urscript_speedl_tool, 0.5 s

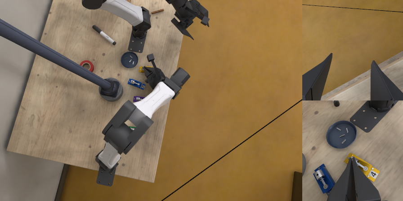R -28 897 288, -45 71 55, 77 0 64, 3. L 200 827 424, 53 82 -22, -75 33 -57, 75. Camera 942, 0 99 16, 100 0 0

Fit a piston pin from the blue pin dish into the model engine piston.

speedl(in_tool([-0.004, 0.000, 0.001, 0.00, 0.00, -0.01]), a=5) # right
rq_move(255) # right
speedl(in_tool([0.000, 0.000, 0.000, 0.00, 0.00, 0.00]), a=5) # left
rq_move(0) # left
